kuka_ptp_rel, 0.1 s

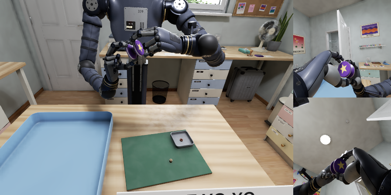R joints 18 12 -38 86 12 63 48, 485 4 348, 26 83 49, 10 -53 84, 48, tips 16 18 123, 23 83 128, 7 80 125, -10 43 56, -22 42 51. L joints 42 37 -34 98 127 -54 -30, 497 40 373, -26 -83 -50, -47 56 -68, 66, tips 15 -6 125, 23 -87 126, 6 -87 126, -10 -40 64, -22 -39 58. Torso joints 772. Base. Camera 1038 56 504, -85 2 -52, 0 100 4

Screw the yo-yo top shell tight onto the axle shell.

R: PTP_REL {A1 2.69, A2 0.00, A3 0.77, A4 -3.15, A5 -4.90, A6 5.24, A7 -5.74}
R: GRIP(33.5)
L: PTP_REL {A1 2.71, A2 3.63, A3 -4.29, A4 3.34, A5 -4.60, A6 5.09, A7 12.79}
L: GRIP(65.5)
L: SET_ring({ring_x 0.0, ring_y 0.2, ring_z 1.3})
